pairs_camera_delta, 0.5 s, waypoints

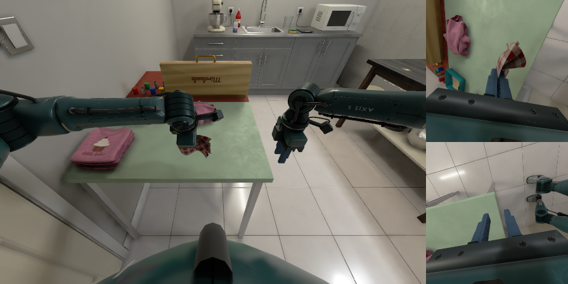R 223 44 547, -1 73 68, 0 68 -73, 30. L -70 -18 548, 0 23 97, 0 97 -23, 3. Base. Head 0 43. Camera 1348, 0 -73 -68

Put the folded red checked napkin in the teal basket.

L: position x=-15 y=-15 z=-4 rotation rx=-3.0 ry=+0.0 rz=+0.0 grip=+1 | base forward=+0 left=+0 turn_left=+0.0
